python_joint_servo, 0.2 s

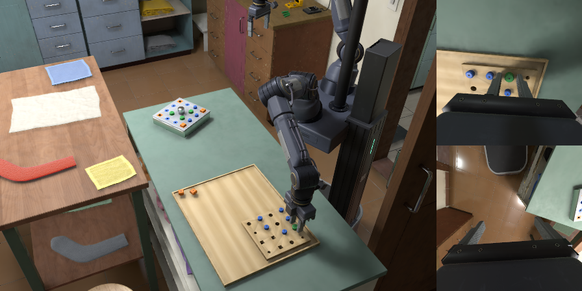R joints -33 32 5 75 -19 86 41, 445 -1 309, 0 0 -100, 0 100 0, 110. L joints 108 47 -38 63 45 67 -79, -255 658 39, 1 0 -100, -93 36 -1, 32. Torso joints 562. Base. Camera -691 1522 1157, 52 -57 -64, -74 -67 -1
right.servo_j([-0.575, 0.560, 0.092, 1.311, -0.324, 1.499, 0.719])
right.gripper.move(0.110)
left.servo_j([1.883, 0.820, -0.662, 1.102, 0.782, 1.162, -1.372])
left.gripper.move(0.032)
torso.move(0.562)
base.move(0.000, 0.000, 0.000)

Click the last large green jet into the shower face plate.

left.servo_j([1.884, 0.829, -0.657, 1.102, 0.786, 1.153, -1.374])
